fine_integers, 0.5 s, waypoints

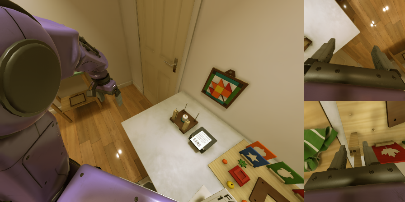R 204 -738 112, 0 0 -100, 72 69 0, 42. L 401 329 329, 0 0 -100, 0 100 0, 94. Base. Camera 126 22 714, 64 20 -74, 30 -95 0
20431,-73798,11226,-12271,-28861,-19,4242,40097,32861,32948,-4,-31415,-26,9400,0,0,0

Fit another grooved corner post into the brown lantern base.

20431,-73736,11022,-12274,-28885,20,242,40076,32949,32922,1,-31418,-13,9400,20,3,0
